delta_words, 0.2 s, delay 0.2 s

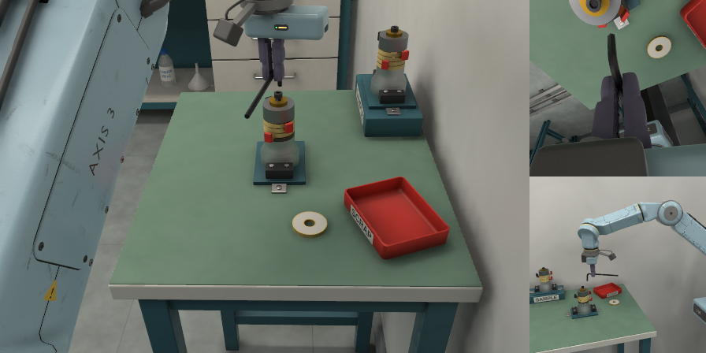R -3 309 665, 3 100 -4, 95 -4 -32, 5. Camera 504, -2 60 80, 100 4 0

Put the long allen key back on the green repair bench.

R left 17 down 34 near 33 tipaway 3 cw 40 tipright 5 close 3
